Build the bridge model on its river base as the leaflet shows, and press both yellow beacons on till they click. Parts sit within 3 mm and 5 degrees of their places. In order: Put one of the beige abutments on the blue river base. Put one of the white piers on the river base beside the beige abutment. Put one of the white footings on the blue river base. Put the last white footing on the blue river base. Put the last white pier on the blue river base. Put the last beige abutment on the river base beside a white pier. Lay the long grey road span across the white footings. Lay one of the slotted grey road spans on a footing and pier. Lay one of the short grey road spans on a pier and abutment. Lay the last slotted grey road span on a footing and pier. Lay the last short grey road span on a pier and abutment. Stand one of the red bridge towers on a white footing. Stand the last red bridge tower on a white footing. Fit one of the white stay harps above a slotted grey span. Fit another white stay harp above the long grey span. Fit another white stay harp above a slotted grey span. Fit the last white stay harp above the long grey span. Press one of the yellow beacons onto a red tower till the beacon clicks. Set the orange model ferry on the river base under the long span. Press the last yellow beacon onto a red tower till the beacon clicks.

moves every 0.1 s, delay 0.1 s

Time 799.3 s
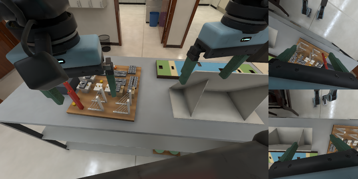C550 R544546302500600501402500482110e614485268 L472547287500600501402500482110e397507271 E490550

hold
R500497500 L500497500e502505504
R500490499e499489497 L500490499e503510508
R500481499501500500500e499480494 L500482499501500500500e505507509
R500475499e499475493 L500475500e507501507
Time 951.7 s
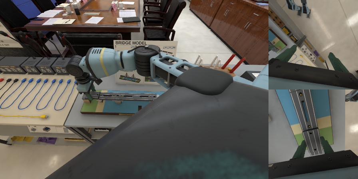C551 R436624343500600500496500400049e511558336 L394552242499600501422500438110e373525173 E462551

R500504500
hold
hold
R500502501500500500515
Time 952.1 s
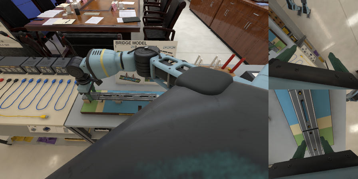C551 R435626343500600500496500400049e511558335 L394552242499600501422500438110e373525173 E462551

hold
R500501500
hold
R500498499
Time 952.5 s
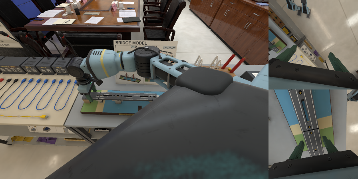C551 R436626343500600500496500400064e511559335 L394552242499600501422500438110e373525173 E462551

R500495500
R501490501
R502485501
R505480501e506487506
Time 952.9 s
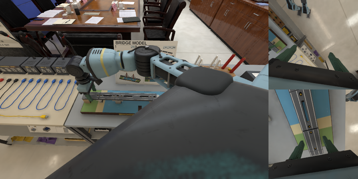C551 R436624343500600500496500400064e511558336 L394552242499600501422500438110e373525173 E462551

R511476503e513485510
R522476507e523486514
R539482511
R552487515
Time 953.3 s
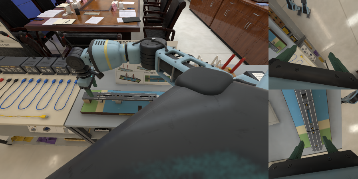C551 R441614345500600500496500400064e518552340 L394552242499600501422500438110e373525173 E462551

R559493516
R560495516500501500500
R560496516e559494507
R560497516e558493503
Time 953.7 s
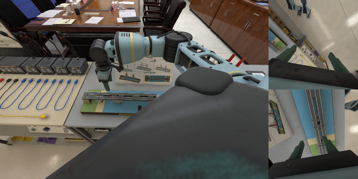C551 R465610352499600501495501400064e542550348 L394552242499600501422500438110e373525173 E462551

R560496516e557494498
R560497516499501499500e556495494
R559495517e554494489
R560497516e554495485
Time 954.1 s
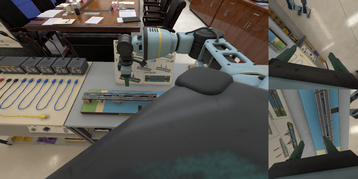C551 R492608359499600501494501400064e568547347 L394552242499600501422500438110e373525173 E462551

R559495516500500500500
R557497515
R551495514
R543497512500501500500
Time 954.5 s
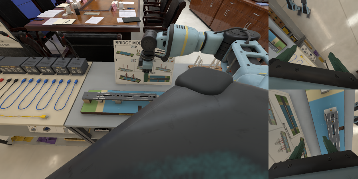C551 R518606366499600501494501400064e590545340 L394552242499600501422500438110e373525173 E462551

R532498509
R522498506
R515499505
R510500503
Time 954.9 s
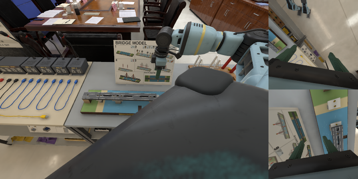C551 R533605370499600501493501400064e601544334 L394552242499600501422500438110e373525173 E462551

R505500502
hold
hold
hold
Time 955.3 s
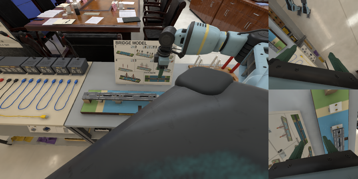C551 R536605371499600501493501400064e603544332 L394552242499600501422500438110e373525173 E462551

B499499500
B497496500
B494492500
B491487500
B489483500
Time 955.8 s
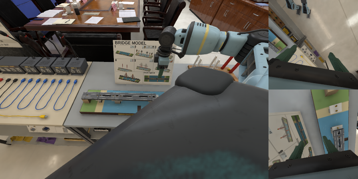C551 R536605371499600501493501400064e603544332 L394552243499600501422500438110e374525173 E462551

R501500500 B486480500
B484478500
B482475500
B480472499
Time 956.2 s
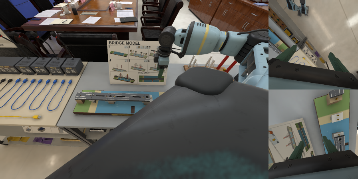C551 R536605371499600501493501400064e603544332 L394552242499600501422500438110e373525173 E462551

B478469499
B476467500
R501500500 B475465500
B475464500
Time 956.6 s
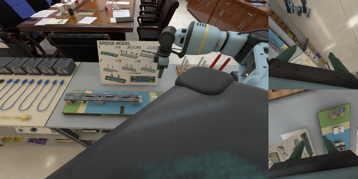C551 R536605371499600501493501400064e603544332 L394552242499600501422500438110e373525173 E462551

B474463500
B473462500
B473462500
B474463499
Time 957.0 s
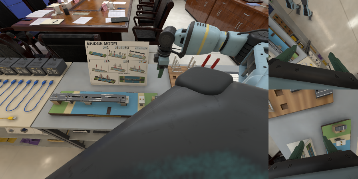C551 R536605371499600501493501400064e603544332 L394552242499600501422500438110e373525173 E462551

B474463499
B475464500
B476466500
B477468500
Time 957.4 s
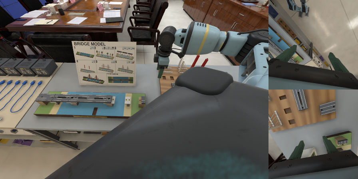C551 R536605371499600501493501400064e602544332 L394552242499600501422500438110e373525173 E462551

B478470500
B480473500
B483475500
B485478500
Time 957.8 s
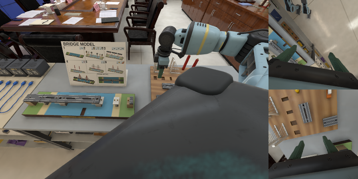C551 R536605371499600501493501400064e602544333 L394552242499600501422500438110e373525173 E462551

B487482500
B490486499
B493489500
B495493500
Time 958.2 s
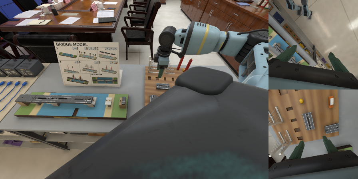C551 R535605371499600501493501400064e602544332 L394552242499600501422500438110e373525173 E462551

hold
hold
hold
hold
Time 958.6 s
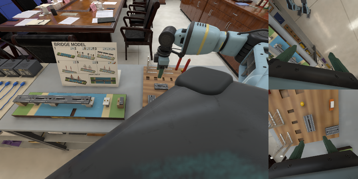C551 R536605371499600501493501400064e602544333 L394552242499600501422500438110e373525173 E462551

hold
hold
hold
hold
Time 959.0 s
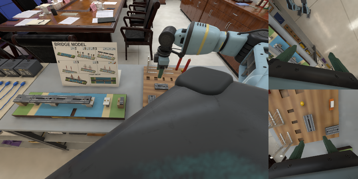C551 R536605371499600501493501400064e602544332 L394552242499600501422500438110e373525173 E462551

R500498500
R501496500
R504501501
R507509501
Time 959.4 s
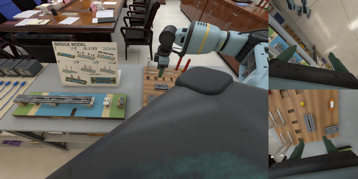C551 R536604371499600501493501400064e603543332 L394552242499600501422500438110e373525173 E462551

R511524502
R514536503
R516541503
R517540503500501500500
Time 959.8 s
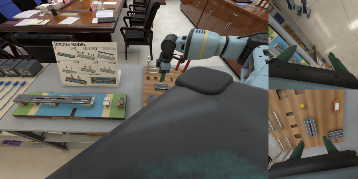C551 R541616372499600501493501400064e604545331 L394552242499600501422500438110e373525173 E462551

R513533503
R509524502
R505516501
R503511500
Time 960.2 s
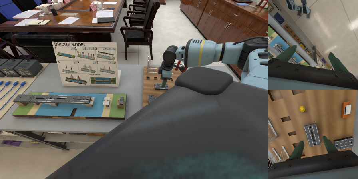C551 R546629374499600501492500400064e605547330 L394552242499600501422500438110e373525173 E462551

R501506500
R500502500
hold
hold
R499503500500499501500
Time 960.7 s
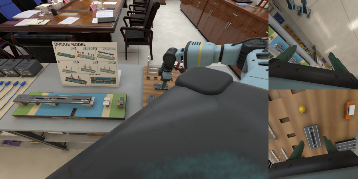C551 R547631374499600501492501400064e605548331 L394552242499600501422500438110e373525173 E462551

R499507500
R499511500
R499514500
R500513500
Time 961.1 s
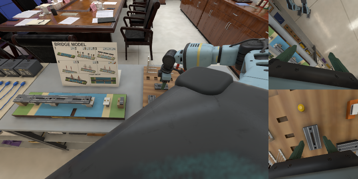C551 R546635374498600501493501400064e604549331 L394552242499600501422500438110e373525173 E462551

R500509500
R500506500
R500504500
R500502500
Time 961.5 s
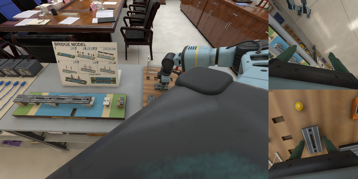C551 R546639374498600501493501400064e603550332 L394552242499600501422500438110e373525173 E462551

R500501500
hold
hold
R500500500500500500460
R500500500500500500460
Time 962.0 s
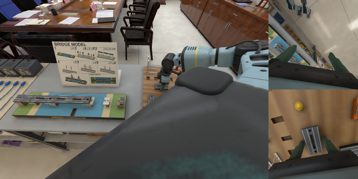C551 R546639374498600501493501400064e602551332 L394552242499600501422500438110e373525173 E462551

R500500500500500500460
R500500500500500500490
R500500500500500500490
R500500500500500500490
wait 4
R500495500
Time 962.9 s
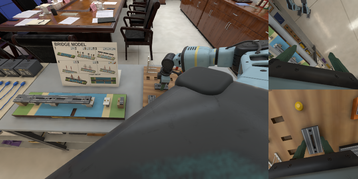C551 R546639374498600501493501400049e602551332 L394552242499600501422500438110e373525173 E462551

R499490500
R498486500
R497482499
R492476497
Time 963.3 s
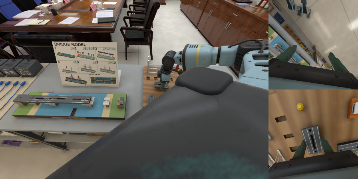C551 R546634374498600501493501400049e603550331 L394552242499600501422500438110e373525173 E462551

R484473494
R469476488e490497508
R455480483500499500500e479499515
R447485480e471503519
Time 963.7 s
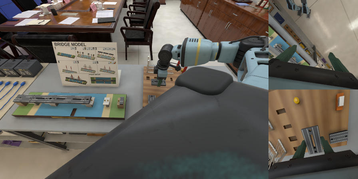C551 R535624370498600501493501400049e602548332 L394552242499600501422500438110e373525173 E462551

R444489479e466505520
R444491479e461506520
R444490479500499500500e458505519
R444492478e454505517
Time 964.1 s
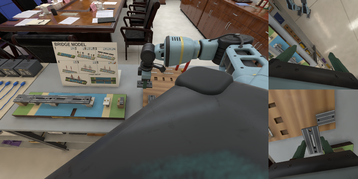C551 R511619360498600501494501400049e588550341 L394552243499600501422500438110e373525173 E462551

R444494478e451505514
R443495479500499501500e449505511
R444497479e447505508
R444498479e446505504
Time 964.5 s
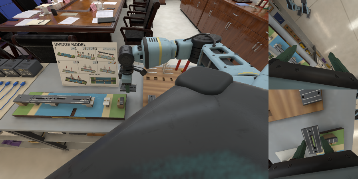C551 R486616350498600500496500400049e566552347 L394552243499600501422500438110e373525173 E462551

R443499478e444504500
R443501478
R445502479500499501500
R454505482
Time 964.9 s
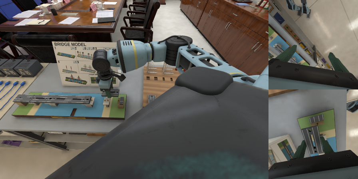C551 R461616341498600500496500400049e541554347 L394552242499600501422500438110e373525173 E462551

R465508486
R477509491
R485509495
R491508497
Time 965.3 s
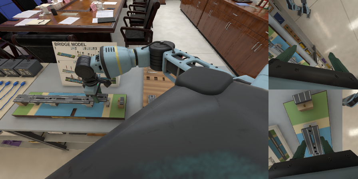C551 R447620335498600500496500400049e525557342 L394552242499600501422500438110e373525173 E462551

R495506498
hold
hold
R500500500
hold
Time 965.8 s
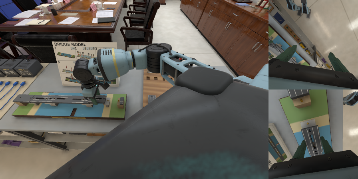C551 R445622334498600500496500400049e522558341 L394552242499600501422500438110e373525173 E462551

hold
R500500502501499500500
R501500503
R501502502
R500504501
R500505500e498498500
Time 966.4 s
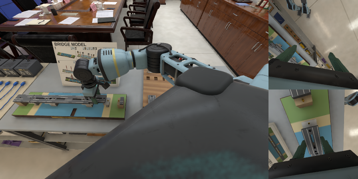C551 R445622335498600501497500400049e522559341 L394552242499600501422500438110e373525173 E462551

R500505500e498498500
R500504500
R500505500
R500505500
